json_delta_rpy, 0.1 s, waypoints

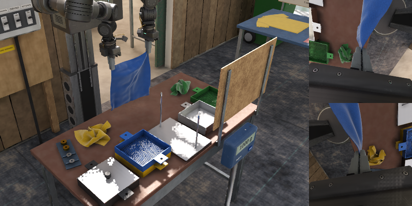R 350 -97 301, 1 4 -100, 100 -2 1, 2. L 352 157 309, 0 -1 -100, -100 -2 0, 2. Base. Camera 1512 -998 1049, -58 60 -55, 72 70 1

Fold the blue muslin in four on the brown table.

{"right": {"position": {"x": -1.8, "y": -1.0, "z": 5.1}, "rotation": {"roll": -2.1, "pitch": 0.7, "yaw": 1.0}, "grip": 0.00}, "left": {"position": {"x": -2.3, "y": -0.3, "z": -1.9}, "rotation": {"roll": 0.3, "pitch": 0.0, "yaw": -1.1}, "grip": 0.00}}
